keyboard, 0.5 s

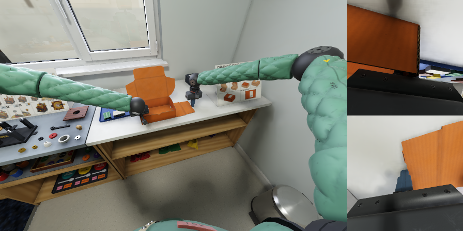R 146 554 714, 0 100 0, -95 0 -31, 0. L -227 535 590, -19 80 57, -95 0 -31, 9. Base. Camera 1346, 0 68 73, 100 0 0

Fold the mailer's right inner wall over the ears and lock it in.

R> a7 r23 s2 L> x9
